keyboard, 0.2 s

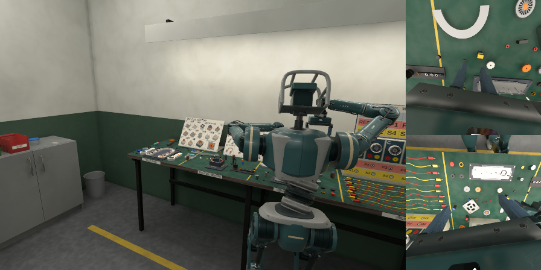R 683 303 1256, 0 100 0, -98 0 22, 110. L 510 488 1438, 1 100 3, 81 1 -59, 30. Base. Camera 611, 0 23 97, 100 -2 0

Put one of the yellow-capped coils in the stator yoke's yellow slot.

L> d16 f20 s4 q3
